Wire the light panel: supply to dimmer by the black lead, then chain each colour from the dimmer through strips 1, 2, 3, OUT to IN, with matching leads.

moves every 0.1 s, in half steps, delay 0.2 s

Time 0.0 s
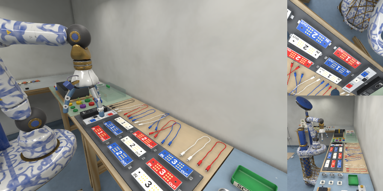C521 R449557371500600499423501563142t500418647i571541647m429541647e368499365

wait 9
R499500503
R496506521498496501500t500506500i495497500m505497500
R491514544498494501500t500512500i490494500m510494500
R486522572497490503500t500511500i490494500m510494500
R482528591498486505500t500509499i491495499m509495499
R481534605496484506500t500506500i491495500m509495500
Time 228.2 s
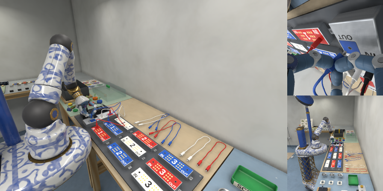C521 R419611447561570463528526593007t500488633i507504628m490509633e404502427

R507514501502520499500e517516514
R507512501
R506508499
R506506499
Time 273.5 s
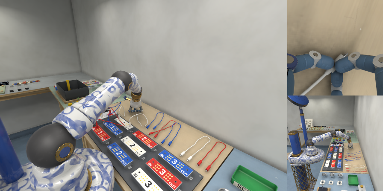C521 R486629500493588546578476557007t500489631i508505626m489509631e478539399

R498486501t500504497i500500502
R498474501t500504497i501500502
R500468500t500502499i502501503m502496498
R500470500
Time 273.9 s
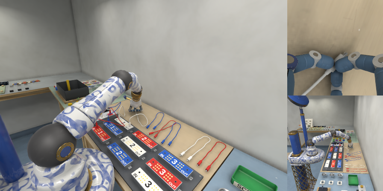C521 R486626500493589546578477558007t500489632i508505627m489509632e478537398

R500482500t500502498
R500492500i501501500
hold
hold
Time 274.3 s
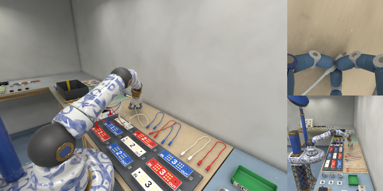C521 R486623500492589546578477558009t500488632i509505629m488509632e477535397

Rt500501499m502498498
R499496498499498498500t500501500i501500501m501499499
R495476494497496493500i502501502
R489450485491492484500
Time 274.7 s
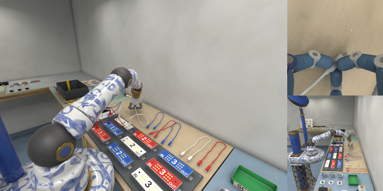C521 R486622500493589546578477558009t500488632i510506629m488509632e477535397

R480420476483486477500t500502499m502498499
R475404465478480470500i500500501
R474408437474478466500t500503498i499499500m503498498
R477424410468476464500m504497498
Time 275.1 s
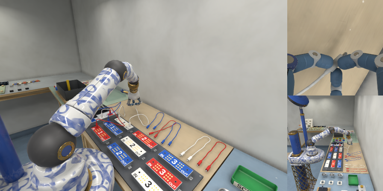C521 R483608495502593537568472567010t500488632i511507630m488509632e469523396

R482442387466476463500t500504498i498499499m504497497
R484456376465476465500i498499499m505496497
R486462371464476468500t500504497i498499499m505496496
R488468372462478469500t500504497
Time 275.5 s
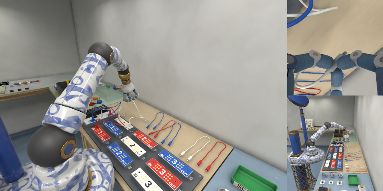C521 R480595473522596519549473583009t500489632i510506630m489510632e458506386

R496480370460478470500m505495496
R504494369459478472500
R511504368459478472500
R513508367458480475500
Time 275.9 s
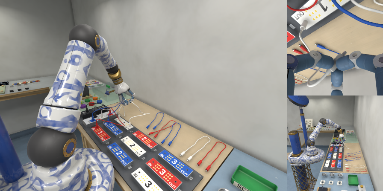C521 R479591443542591497528490596008t500489632i509505629m489510632e450494375

R515510368456480476500i500500501
R516514370455482479500
R513526373455484479500
R507542389459486481500
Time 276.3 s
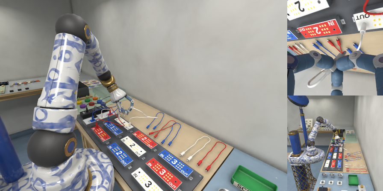C521 R482592419556581482515512598008t500489632i509505629m489510632e446490368

R497568431473490488500
R489588476e501544565
R489582500
R496558500t500505496i500501501m505494495
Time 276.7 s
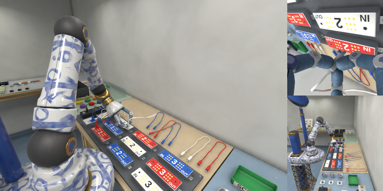C521 R482605404565571472510529595008t500489632i509505630m489510632e445494375

R499530498
R499510498500500500500t500504497i502501502m504494496
R500500500t500503497m503494496
Rm503494497
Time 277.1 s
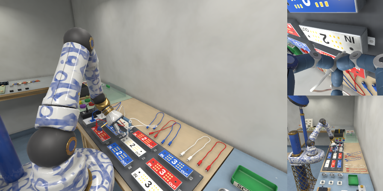C521 R482613404565571471510529595009t500489632i510506630m489510632e445499381

hold
Rm503495497
hold
hold
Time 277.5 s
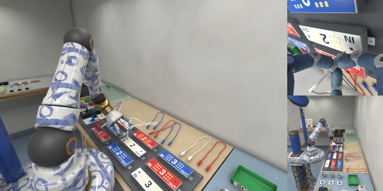C521 R482613404565571471510529595010t500488632i511506631m489509632e445499381

hold
hold
hold
hold
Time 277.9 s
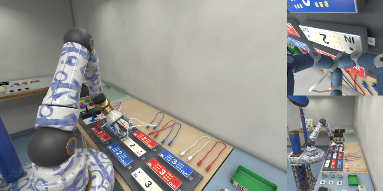C521 R482613404565571471510529595010t500488632i511506631m489509632e445499381

R495504504502508499500
R490510507504514498500
R494512505
R501508502502504499500
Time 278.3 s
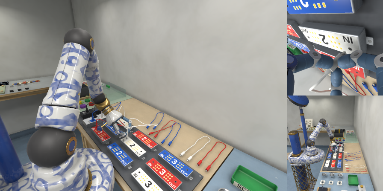C521 R481614405563571468516528595010t500488632i511506631m489509632e445500383

R506506499
R507508501
R507508501
R506506499501500502500
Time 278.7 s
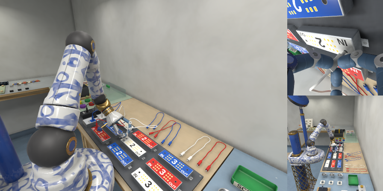C521 R482616405563571468517527595010t500488632i511507631m489509632e445501384

R504504500502500505500
R500504500506500508500
R498506501508500514500i499499500m504497496
R498506501510500517500t500505497m505496496
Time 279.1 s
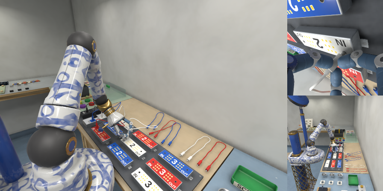C521 R482617405561573470516526595010t500488632i511506631m489508632e446501383

R498504501508500512500i498498499m506496496
R498502501
R498502501501500502500
Ri499500500
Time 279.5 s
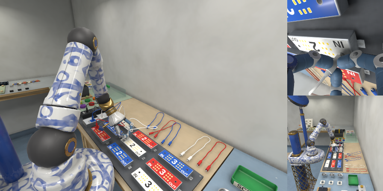C521 R482617405555579473514523596009t500488632i510505631m489509631e449498380

R498502501t500506496i498499499m507495495
R496502502501500502500t500507495i497498498m508494494
R493502503502500505500
R491502504505500506500
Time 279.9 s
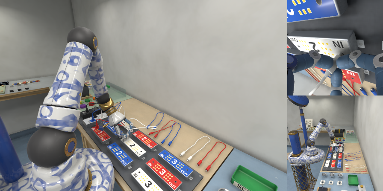C521 R481617405554580473514523596009t500488632i510505630m489509631e449498380

R491502504505500506500t500507496
R495504502i499500500
R498506501
R500506500
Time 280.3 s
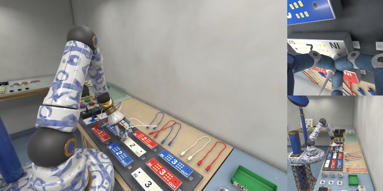C521 R480618406551582475514520597007t500489631i508504629m490510631e449497379

R502506499m507491494
R502506499
hold
hold
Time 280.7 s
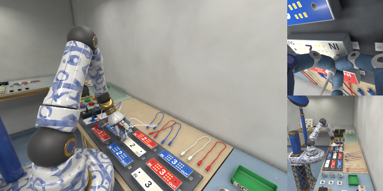C521 R480618406551582476513520597007t500489631i508504630m490510631e449497379

hold
R500504500t500503498m503495497
R500500500500500504500t500500501m501500500
R502490499505506526500t500499500i501501500m499500500
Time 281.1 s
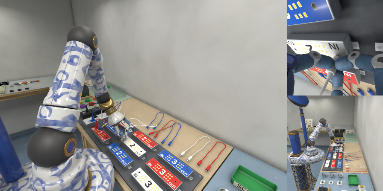C521 R480618406551582476513520597007t500489631i508504630m490510631e449497379

R504478498511510548500t500498500i502501500m498501500
R507472497523508556500t500497499i503502500m498501500
R507476497533502553500t500497500i503502501m497501500
R507482497534500546500t500495500i505503501m496500500
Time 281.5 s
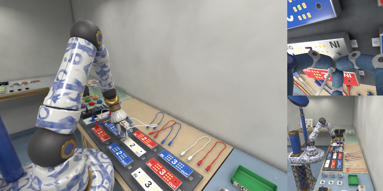C521 R480615406522596483513514598012t500486631i510506630m488511632e458492369

R510490498529500540500t500502501i500500503m500496501
R506496499518500525500t500505501m502495501
Rt500505501
R498498501t500505500i496498500m504497500
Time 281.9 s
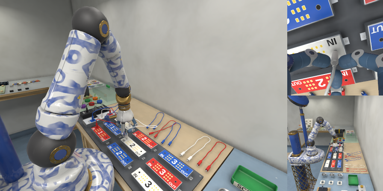C521 R481613405501600499511501599013t500486632i512507632m486509633e467488356

Rt500505500i496498500m504497500
Rt500505500i496498500m504497500
Rt500505500i496498500m504497500
Rt500499500i496497500m500500499
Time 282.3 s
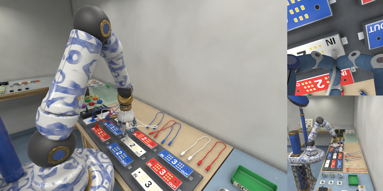C521 R481613405500600500510500599003t500492633i508505633m490506633e467488356

Ri495497499
Rt500503498i497498498m504497497
Rt500506497i496498496m507496496
hold
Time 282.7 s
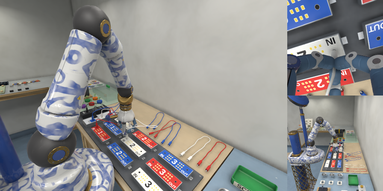C521 R481613406500600500510500599002t500491633i505503633m489506633e467488355

R500502500t500506496i495497495m508496495
R500506500t500506496m508495495
R500512500i494496494m509494494
R500520500t500507496i493495494
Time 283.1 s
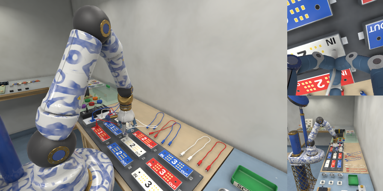C521 R481613405500600500510500599001t500493633i505504633m490506633e467488356

R498524501t500508495i492495494m510493493
R498526501m511493493
R500528500t500509494i490494493m511493493
R500530500t500510494i489494492m512492492
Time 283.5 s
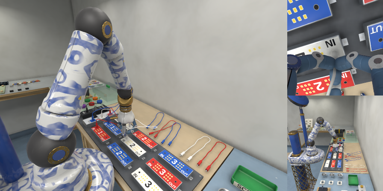C521 R480615405500600500511500599002t500492632i507504632m490506632e468489357

R501530502
Rt500511495i488493492m513491492
Rt500511495i487492492m514492492
hold
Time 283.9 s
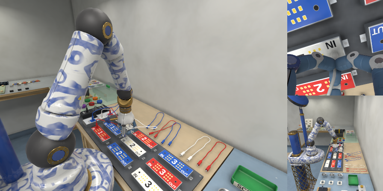C521 R480616405501600500510500599002t500492631i507504631m490506631e468489358

Ri486492491m515491491
Ri487492491
R501522502t500506498i492495495m509494495
R501520502t500495500i502501499m500500499
R501516502t500488502i510506502m493504502
R501512502t500487503i511507503m492505503
R502506499t500486505i513508505m490507505
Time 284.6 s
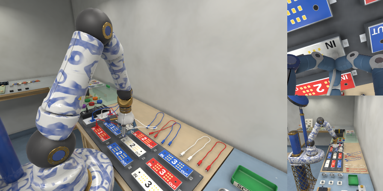C521 R481617406500600500510500599004t500490628i508504628m490505628e468489358

R501504497t500487506i505503501m494505503
R500500500t500493504i501501500m498501500
R498490501t500503501i498499500m502499500
R495478502t500506498i497498498m503498498
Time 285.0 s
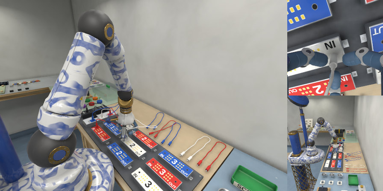C521 R481617406500600500510500599029t500476633i519511633m481511633e469489358

R492466506t500505499i498499500m502499500
R485454511t500503499i498499499m502499499
R479448516t500504498i495497497m505497497
R476442520t500499500i500500501m500500501
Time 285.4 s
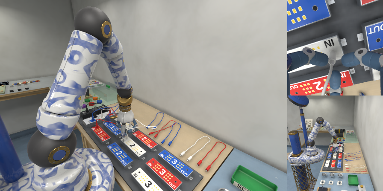C521 R479612406500600500510500599022t500481632i516509632m484510632e465487355

R477440517t500499501
R483446512
R492462506
R497480503
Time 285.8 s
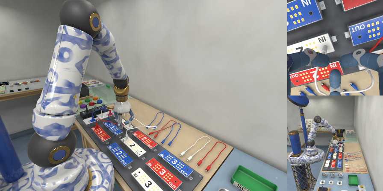C521 R475600410500600500511500599020t500482632i515509632m485509632e459483350

hold
hold
hold
R517498512499484503500
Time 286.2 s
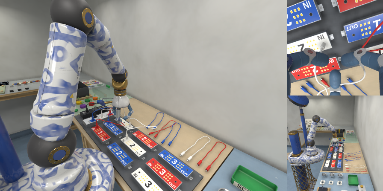C521 R474596411500600500511500599021t500482633i516509633m484509633e458483349

R535496528495464504500
R554494548493442508500
R567492560492424510500
R576492567492414512500
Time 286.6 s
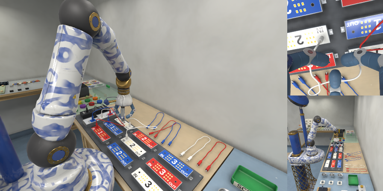C521 R480595416497600496487504599021t500482633i516509633m484509633e465486353

R581496569493410514500
R578514570497408517500
R574534572497406519500
R569546570498408521500
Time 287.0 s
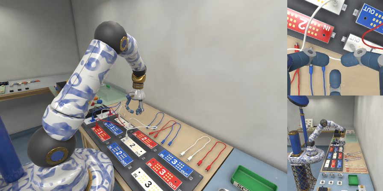C521 R496595430492599486430504572021t500482633i516509633m484509633e482500366

R565552572499410522500
R562564569499416522500
R553576559501428522500
R529588531496458515500
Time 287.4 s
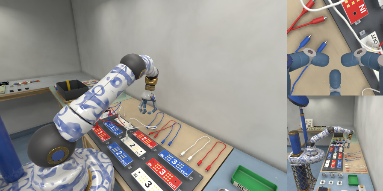C521 R510605444487596477402490516021t500482633i516509633m484509633e493527383

R505590502489484509500
R487564482484496507500
R484536474480498509500
R489512481487500506500
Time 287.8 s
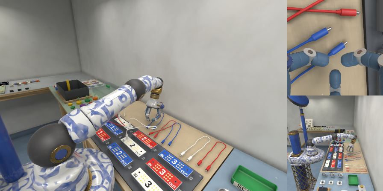C521 R513622445482593467402480499021t500482633i516509633m484509633e492549393

hold
hold
hold
R498508501
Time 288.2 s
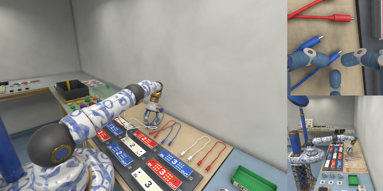C521 R512623443480590461402478500021t500482633i516509633m484509633e491552394

R496516502500498500500
R496518502
R495514502
R491510504
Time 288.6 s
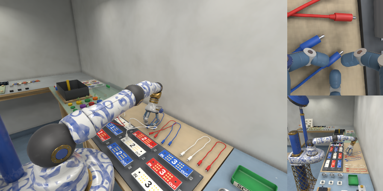C521 R511626443480590461403478499021t500482633i516509633m484509633e490554395

R487506506
R484502507500504500500
R485500507500508500500
R493496503
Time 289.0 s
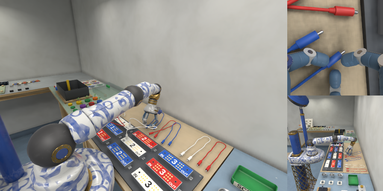C521 R509627444480590461402478500021t500482633i516509633m484509633e490554395

R502492499
R505490498
R504492498
R502494499
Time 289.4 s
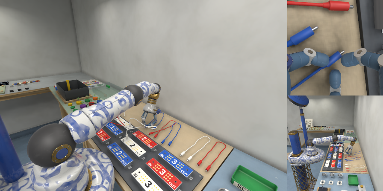C521 R508626444479590462402478502021t500482633i516509633m484509633e490554395

hold
hold
hold
R500502500498502501500
R502506499497506499500
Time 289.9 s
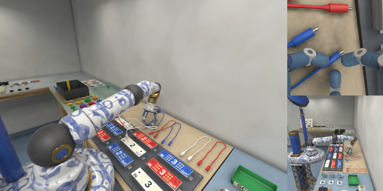C521 R508625444479590462402478502021t500482633i516509633m484509633e490553395

R502510499
R501510497
R499510498
R500510500
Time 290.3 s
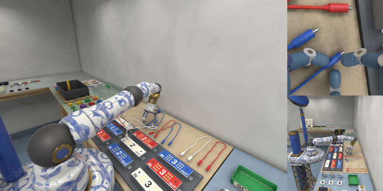C521 R508627444478590461403478505021t500482633i516509633m484509633e489555395

R500510500
R502510499
R500500500
Rt500499500
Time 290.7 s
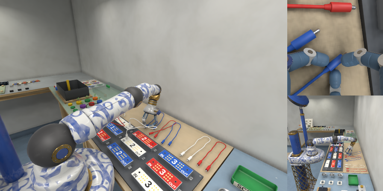C521 R508628444478590462402478505021t500482632i516509633m484510633e489556396

hold
hold
hold
hold
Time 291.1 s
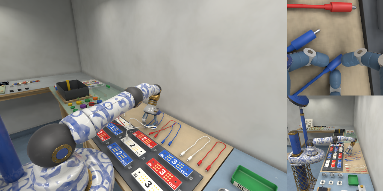C521 R508628444478590461403478505021t500481632i516509633m484509633e489556396

R502506499
R502512499
R500512500
R500512500t500499501
Rt500499502i500501501
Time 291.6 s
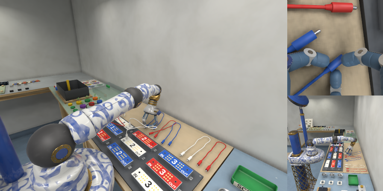C521 R509629444478590462402478505021t500482631i517509632m485510632e489557396

Rt500498502m498499501
Rt500501502i498499501m501497501
Rt500503502i496498501m503496501
R497514499t500503501
